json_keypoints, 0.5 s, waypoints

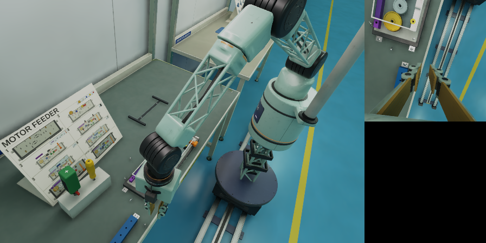R 588 728 892, -2 0 -100, -98 20 2, 23. Base. Camera 538 1105 1705, 2 -73 -68, -98 -15 13
{"arm": {"points": [589.7, 727.8, 1012.2, 609.0, 723.6, 891.9, 566.6, 732.3, 892.5]}, "base": [0.0, 0.0, 0.000]}

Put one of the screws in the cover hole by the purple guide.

{"arm": {"points": [705.5, 684.0, 975.9, 725.6, 676.7, 855.9, 685.2, 692.0, 856.0]}, "base": [0.0, -0.2, 0.000]}
